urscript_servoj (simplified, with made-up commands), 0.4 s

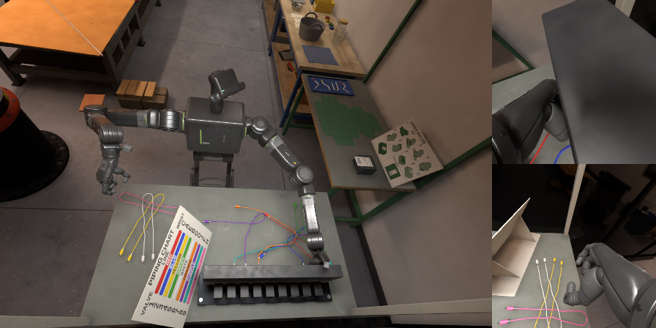R joints 143 93 -111 129 80 -84 73, 367 -366 1170, 17 31 -94, 87 -50 -1, 25, tips 16 19 106, 16 74 108, 6 44 74, -10 40 66, -21 39 60. L joints 74 44 -81 41 57 -65 108, 624 536 895, 36 -20 -91, 7 -97 24, 1, tips 15 -35 106, 18 -57 108, 7 -45 62, -10 -43 56, -22 -42 50. Torso joints 337. Base. Camera 821 5 2057, -56 14 -81, 3 99 15
right: servoj([2.4882, 1.6182, -1.9396, 2.2594, 1.4035, -1.4679, 1.2814])
right: rq_move(190)
right: set_thumb([0.016, 0.019, 0.106])
right: set_index([0.016, 0.074, 0.108])
right: set_middle([0.006, 0.044, 0.074])
right: set_ring([-0.010, 0.040, 0.066])
right: set_little([-0.021, 0.039, 0.060])
left: servoj([1.2934, 0.7665, -1.4051, 0.7196, 0.9970, -1.1386, 1.8820])
left: rq_move(252)
left: set_thumb([0.015, -0.035, 0.106])
left: set_index([0.018, -0.057, 0.108])
left: set_middle([0.007, -0.045, 0.062])
left: set_ring([-0.010, -0.043, 0.056])
left: set_little([-0.022, -0.042, 0.050])
set_torso([0.337])
set_base([0.000, 0.000, 0.0000])

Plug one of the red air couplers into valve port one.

right: servoj([2.4873, 1.6166, -1.9406, 2.2579, 1.4032, -1.4666, 1.2817])
right: rq_move(188)
right: set_thumb([0.017, 0.019, 0.106])
right: set_index([0.016, 0.074, 0.107])
right: set_little([-0.022, 0.039, 0.059])
left: servoj([1.2990, 0.7497, -1.4031, 0.6933, 1.0002, -1.1352, 1.8678])
left: rq_move(255)
left: set_thumb([0.020, -0.050, 0.098])
left: set_index([0.022, -0.041, 0.098])
left: set_ring([-0.011, -0.042, 0.056])
left: set_little([-0.022, -0.042, 0.051])
set_base([0.000, 0.000, -0.0001])
